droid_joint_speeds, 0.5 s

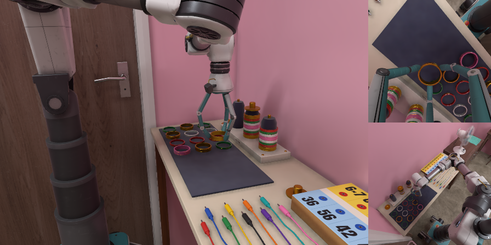R joints 78 39 -100 118 72 -79 -24, 480 -97 88, 0 0 -100, -26 97 0, 53, tips 0 -32 199, 28 17 199, -29 17 199. Torso joints 428. Base. Camera 170 -869 416, 23 92 -32, 97 -25 -4

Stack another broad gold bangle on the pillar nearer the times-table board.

[0.19, -0.19, 0.13, -0.62, 0.31, -0.10, -0.48, 0.79, 0.000, 0.000, 0.000, 0.000, 0.000, 0.000, 0.000, 0.000, 0.000, 0.002, 0.000, 0.000, 0.000]
